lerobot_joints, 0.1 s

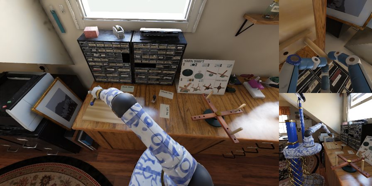R joints -63 64 -7 70 -23 -10 30, 465 673 105, 41 72 -56, 31 47 83, 8, tips 0 -5 131, 14 7 146, -14 7 146. Torso joints 516. Base. Camera 13 171 784, 61 16 -78, 26 -97 0
{"j1.pos": -62.7, "j2.pos": 63.9, "j3.pos": -7.2, "j4.pos": 69.7, "j5.pos": -23.1, "j6.pos": -10.3, "j7.pos": 30.0, "grip.pos": 6, "thumb_x.pos": 0.0, "thumb_y.pos": -5.5, "thumb_z.pos": 131.3, "index_x.pos": 13.8, "index_y.pos": 6.8, "index_z.pos": 146.1, "middle_x.pos": -14.1, "middle_y.pos": 6.8, "middle_z.pos": 146.0, "t1.pos": 515.7, "forward.pos": 0.0, "left.pos": 0.0, "turn_left.pos": 0.0}

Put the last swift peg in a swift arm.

{"j1.pos": -62.5, "j2.pos": 63.5, "j3.pos": -6.9, "j4.pos": 69.8, "j5.pos": -23.4, "j6.pos": -9.9, "j7.pos": 29.9, "grip.pos": 0, "thumb_x.pos": 0.0, "thumb_y.pos": -5.7, "thumb_z.pos": 131.5, "index_x.pos": 7.6, "index_y.pos": 4.3, "index_z.pos": 143.7, "middle_x.pos": -7.4, "middle_y.pos": 4.6, "middle_z.pos": 143.7, "t1.pos": 515.6, "forward.pos": 0.1, "left.pos": 0.1, "turn_left.pos": 0.0}
